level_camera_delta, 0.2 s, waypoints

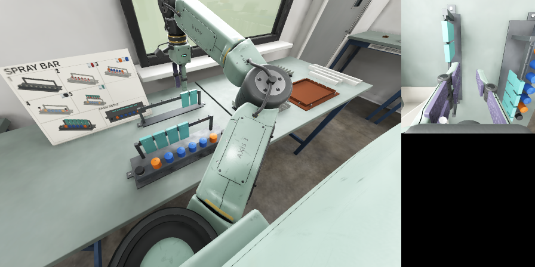R -76 278 526, 0 100 -1, 49 -1 -87, 28. Base. Camera 452, 0 74 67, 100 0 0

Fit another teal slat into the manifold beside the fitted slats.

R498516542502500500500 B500500500
